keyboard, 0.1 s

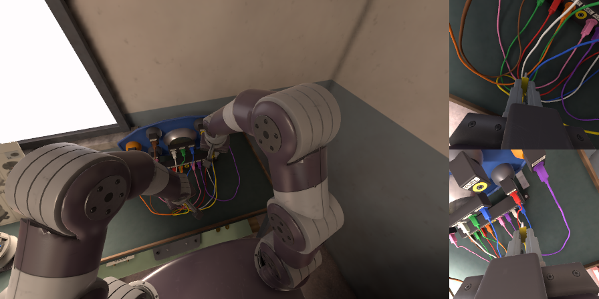R -44 524 449, -11 94 34, 99 13 -4, 12. L -161 629 300, -15 95 29, 81 -5 58, 12. Base. Camera 699, 0 75 66, 100 0 0

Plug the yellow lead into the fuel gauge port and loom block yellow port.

R> a7 r8 w10 q5 j1 x12 L> d10 f1 w25 e4 l1 x12
